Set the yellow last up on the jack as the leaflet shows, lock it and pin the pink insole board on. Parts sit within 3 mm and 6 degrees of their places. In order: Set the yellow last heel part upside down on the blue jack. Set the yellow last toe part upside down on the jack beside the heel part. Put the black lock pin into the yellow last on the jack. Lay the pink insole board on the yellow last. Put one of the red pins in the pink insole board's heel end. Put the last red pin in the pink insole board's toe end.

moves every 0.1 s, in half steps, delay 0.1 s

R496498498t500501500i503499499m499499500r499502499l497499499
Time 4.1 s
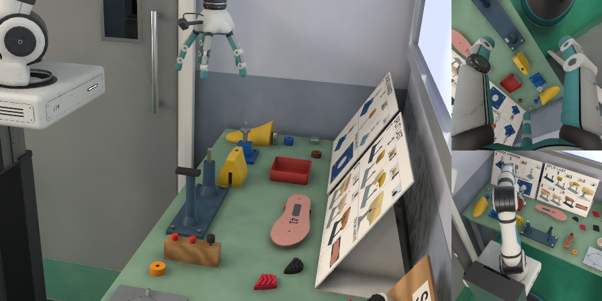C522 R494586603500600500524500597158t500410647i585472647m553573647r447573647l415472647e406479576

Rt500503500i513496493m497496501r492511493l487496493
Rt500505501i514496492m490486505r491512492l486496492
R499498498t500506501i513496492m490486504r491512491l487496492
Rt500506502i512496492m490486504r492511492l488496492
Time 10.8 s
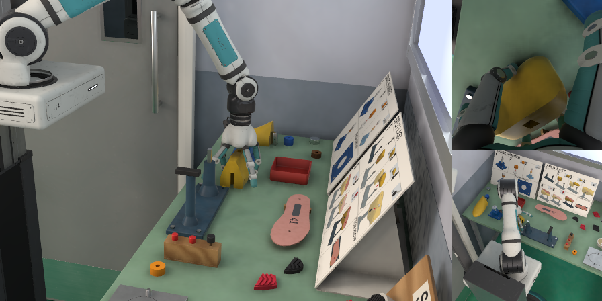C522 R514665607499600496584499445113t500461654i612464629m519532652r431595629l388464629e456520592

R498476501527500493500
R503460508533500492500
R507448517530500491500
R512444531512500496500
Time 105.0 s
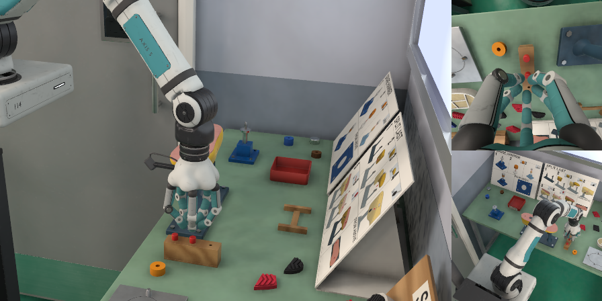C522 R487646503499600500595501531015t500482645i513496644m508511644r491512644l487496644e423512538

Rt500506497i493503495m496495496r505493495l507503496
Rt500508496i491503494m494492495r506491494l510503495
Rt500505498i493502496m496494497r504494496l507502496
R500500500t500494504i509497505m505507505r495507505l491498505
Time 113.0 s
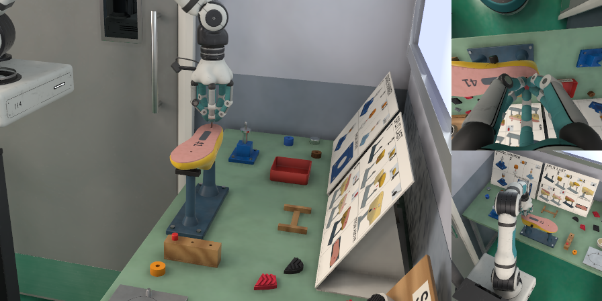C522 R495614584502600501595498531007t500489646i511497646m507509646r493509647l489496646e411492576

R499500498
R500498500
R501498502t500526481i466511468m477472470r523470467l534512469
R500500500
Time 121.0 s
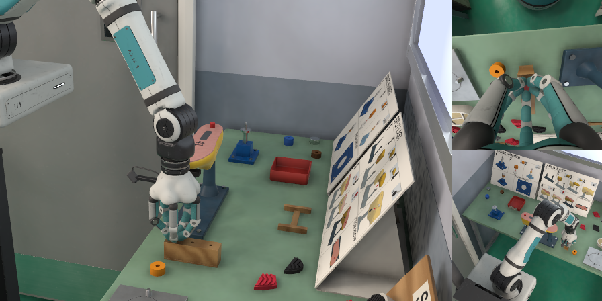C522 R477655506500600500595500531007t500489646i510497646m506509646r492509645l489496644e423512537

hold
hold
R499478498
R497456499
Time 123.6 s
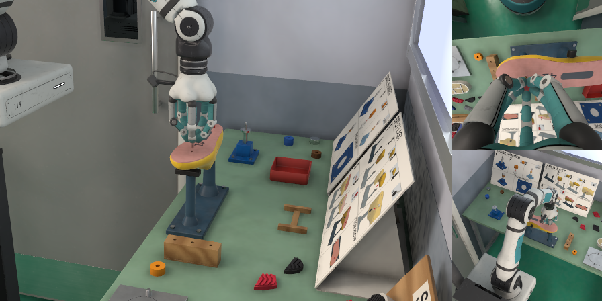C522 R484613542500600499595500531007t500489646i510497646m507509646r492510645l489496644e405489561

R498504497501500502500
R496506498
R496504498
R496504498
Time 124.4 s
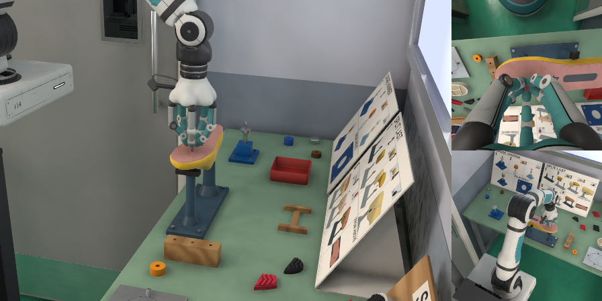C522 R484615542499600500595501531007t500489646i510497646m507509646r492510645l489496644e406490560

R496506498
R496506498
R497508499
R497508499
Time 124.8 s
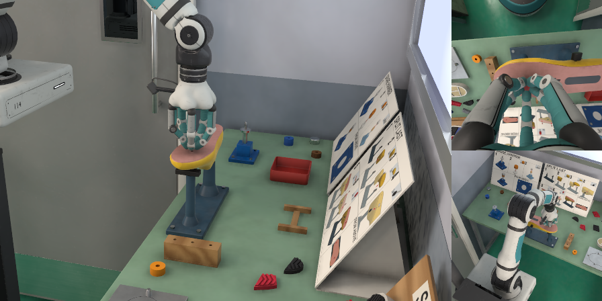C522 R484617542499600500595501531007t500489646i510497646m507509646r492510645l489496644e407490560

R496506498
R496502498
Rm479471469r524473469
hold
R497498499
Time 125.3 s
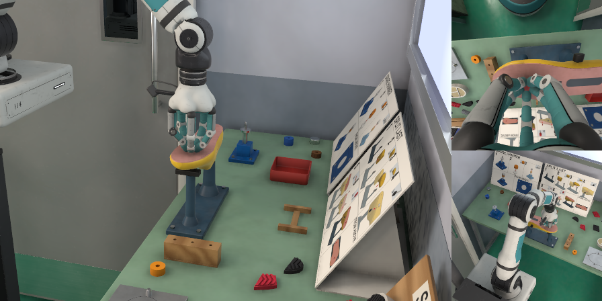C522 R484618542499600500595501531007t500489646i510497646m507509646r493510645l489496644e408491560

Rt500520487i474509480m483477479r519478479l524507483
Rt500507496i490503494m494491494r507492494l509502495
Rt500499500i501500500m500500501r500500501l500500501
Rm500501500r500501500l499500500
Rt500500499m500501499
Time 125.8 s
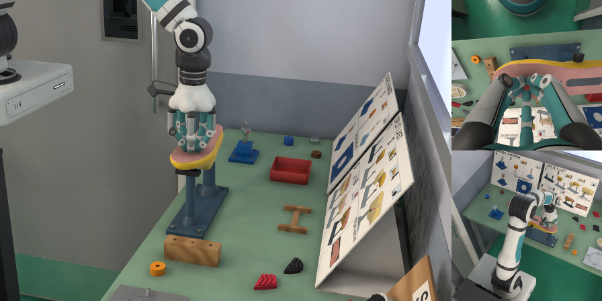C522 R484618542499600500595501531010t500487647i512496647m508510647r491511647l487496646e408491560

Rt500500499i500500499m500501499r500500499l500500499
Rt500498499i502499499m501502499r499502499l498499499
Rt500495500i505498500m503504500r497504500l495498500
Rt500494500i506498500m503504500r497505500l493498501
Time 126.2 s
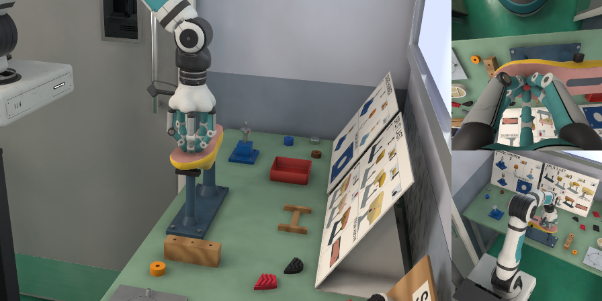C522 R484618542499600500595501531015t500485646i514496646m509513646r490513646l485495645e408491560

Rt500496501r498503501l495498502
Ri502499501
Rl500500501
Rl501501500
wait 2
Rt500496500i504499500m502503501r498503500l497499500
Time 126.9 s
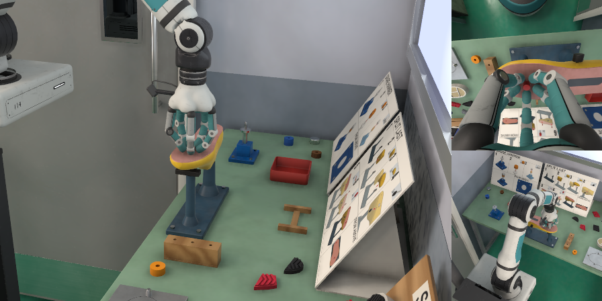C522 R484618542499600500595501531023t500481647i518494647m511516646r488516647l481494647e408491560

Rt500493500i508497500m504506501r496506500l494498500
Rt500490500i513496499m506508500r494509500l491497500
Rt500489500i512496500m508511500r493510500l489496500
Rt500489500i511496500m510514500r493510500l488496500
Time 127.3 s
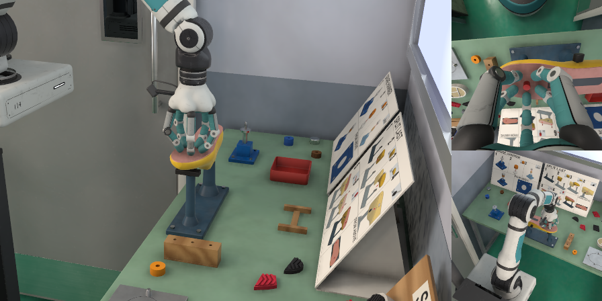C522 R484618542499600500595501531037t500473647i527491646m515521646r484521646l475492646e408491560

Rt500491500m507509500r494508500
Ri505499500m505506500l494498500
Rm503503500
Ri501500500
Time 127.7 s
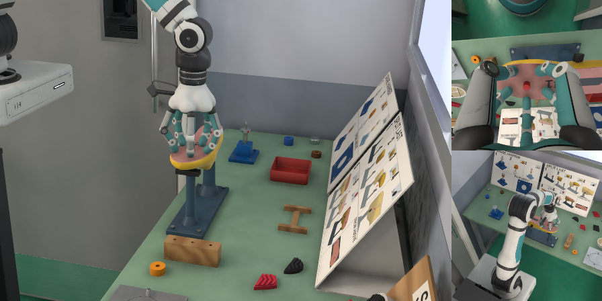C522 R484618542499600500595501531061t500462647i536489646m523532646r478530646l464488646e408491560

Rm501501501
R497486499
R497462499m500500501
R488440501m499499500
R471428503m498498500
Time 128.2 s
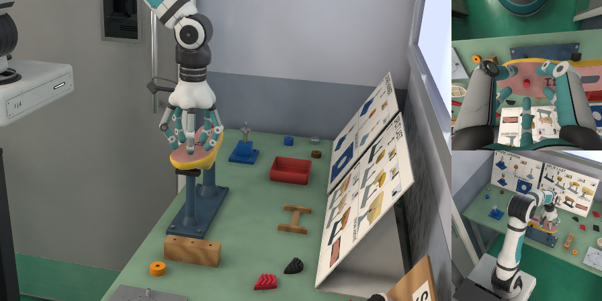C522 R484615542499600500595501531062t500462647i536489646m524533647r478531646l464488646e406489560

R450424508
R430428515
R416434519
R410436521
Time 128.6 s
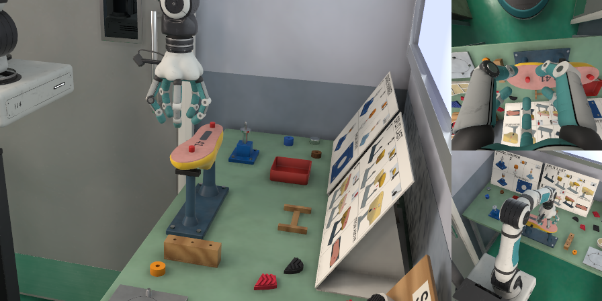C522 R472598545500600500595500531060t500462647i536489646m522531647r478531646l464488646e385480565

R415442518
R430452515
R454470508
R480486502
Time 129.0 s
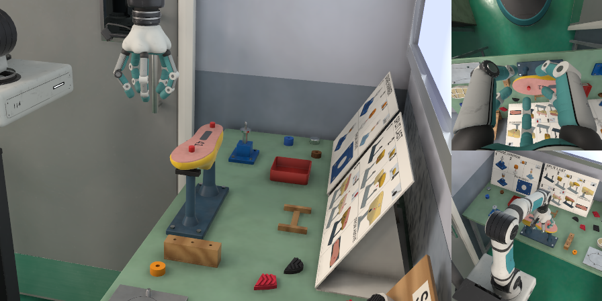C522 R456587549500600500595500531060t500462647i536489646m522531647r478531646l464488646e368476570

hold
hold
hold
hold
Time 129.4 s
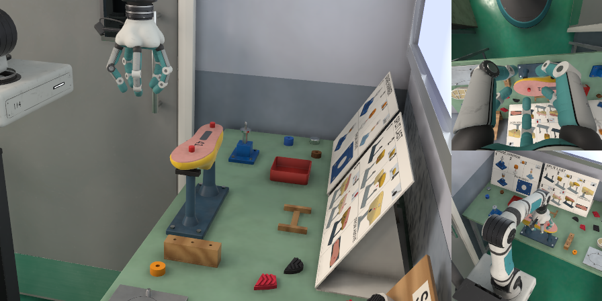C522 R455586549499600500595501531060t500462647i536489646m522531647r478531646l464488646e367476570

hold
R497500499
hold
hold
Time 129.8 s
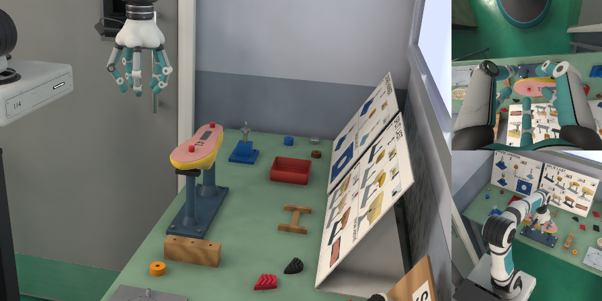C522 R455586549499600500595501531060t500462647i536489646m522531647r478531646l464488646e367476570

hold
hold
hold
hold
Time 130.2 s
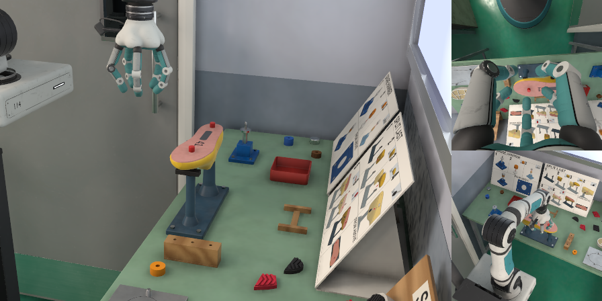C522 R455586549499600500595501531060t500462647i536489646m522531647r478531646l464488646e367476570

done
